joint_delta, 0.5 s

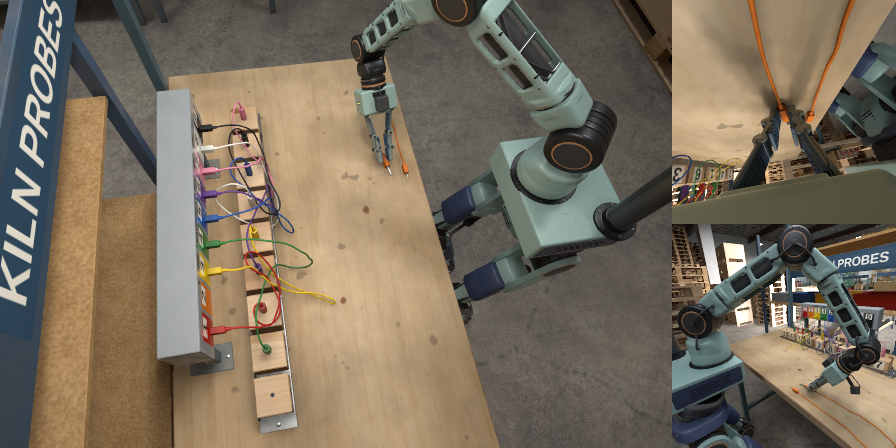R joints 42 55 -12 96 29 71 9, 330 -219 24, -11 63 -77, -98 -17 0, 16. Torso joints 384. Base. Camera 614 405 1008, -11 -40 -91, -98 17 4

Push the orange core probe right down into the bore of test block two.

R478405488532478548532484 B500500500
